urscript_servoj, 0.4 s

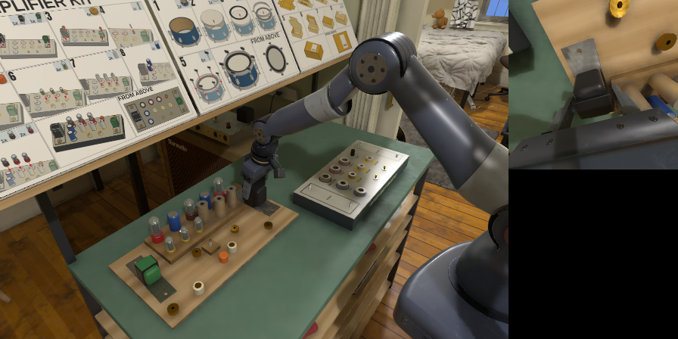R joints -16 60 64 0 42 -1, 655 170 59, 24 7 -97, -29 96 0, 69. Torso joints 542. Base. Camera -27 611 647, 71 -46 -54, -56 -83 -2
servoj([-0.2761, 1.0414, 1.1137, 0.0069, 0.7367, -0.0231])
rq_move(96)
set_torso([0.542])
set_base([0.000, 0.000, 0.0000])

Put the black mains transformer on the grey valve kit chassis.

servoj([-0.2753, 1.0421, 1.1116, 0.0064, 0.7392, -0.0237])
rq_move(154)
